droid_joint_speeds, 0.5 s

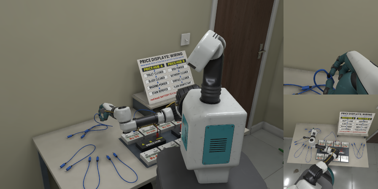R joints -16 52 110 -22 -71 114, 425 -555 133, 53 -33 -78, 17 -86 48, 2, tips 19 34 107, 19 57 108, 6 46 62, -10 43 56, -23 42 51. Torso joints 351. Base. Camera 298 799 899, -7 -90 -42, -100 7 2

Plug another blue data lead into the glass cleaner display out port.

[0.01, -0.01, 0.01, -0.01, -0.01, -0.01, 1.00, 0.000, 0.000, 0.000, 0.000, 0.000, 0.000, 0.000, 0.000, 0.000, 0.000, 0.000, 0.000, 0.000, 0.000, 0.000, 0.000, 0.025, 0.029, -0.161]
